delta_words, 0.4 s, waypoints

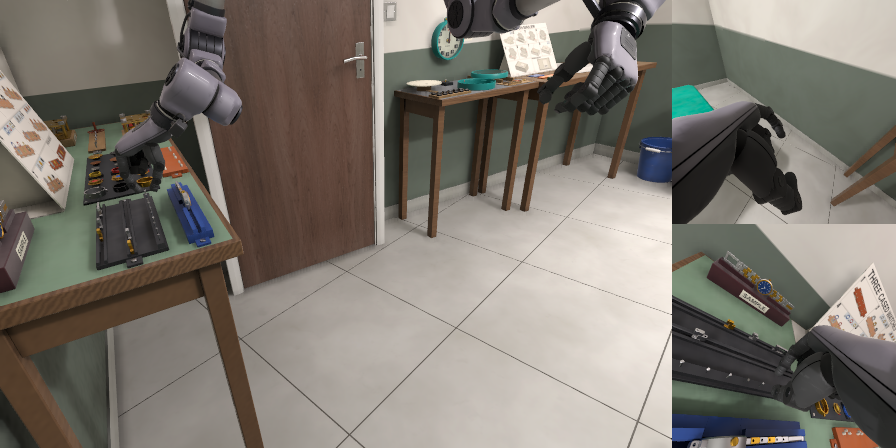R -394 275 728, -15 98 12, -98 -13 -13, 4, tips 15 33 124, 22 60 126, 5 43 74, -11 40 66, -27 37 60. L 303 140 586, -63 77 8, 3 -7 100, 32, tips 15 -14 109, 24 -79 111, 5 -43 74, -11 -40 66, -27 -38 59. Base. Camera 1197, -3 47 88, 100 6 0

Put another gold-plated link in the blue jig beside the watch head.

R left 41 down 4 near 111 tipaway 0 open 1t500500500i500500500m500500500r500500500l500500500 L right 0 tipaway 0 open 1t500500500i500500500m500500500r500500500l500500500 B500500500
